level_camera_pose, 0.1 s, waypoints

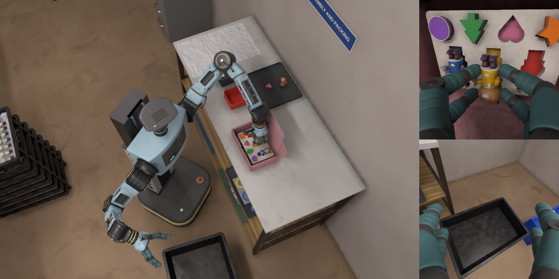R -263 1583 247, 79 53 -30, -23 -20 -95, 112, tips 19 -66 131, 19 66 131, -19 66 131, -19 -66 131. L 213 1645 824, 8 99 -15, -38 17 91, 19, tips 19 19 130, 19 -16 129, -19 -21 131, -19 21 130. Base. Camera 2519, -3 89 45, 100 3 0
R434896312579553470477480405112t500500500i500500500m500500500r500500500 L553911456508599485462517591019t500500500i500500500m500500500r500500500 B500500500

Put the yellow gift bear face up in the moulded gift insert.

L554916456509598484462518591004t500497499i500505499m500515495r500487496
